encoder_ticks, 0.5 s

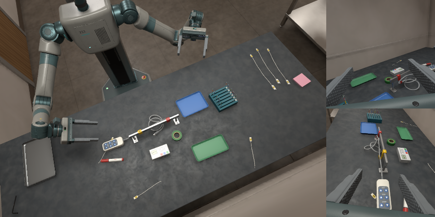R joints 58 28 -26 83 -87 90 -46, 709 -122 190, 9 82 -57, 100 -9 4, 86. L joints 1 40 57 126 -85 75 -16, 482 500 298, 90 -44 -7, -44 -90 5, 128. Torso joints 672. Base. Camera 1170 225 1194, -42 3 -90, 28 95 -10
2706,2366,1752,2996,1055,3069,1519,86,2062,2502,2695,3482,1077,2904,1864,128,672,0,0,2048

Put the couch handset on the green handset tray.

2762,2325,1662,2733,1022,3128,1279,86,2061,2502,2696,3482,1079,2904,1864,128,672,0,0,2048
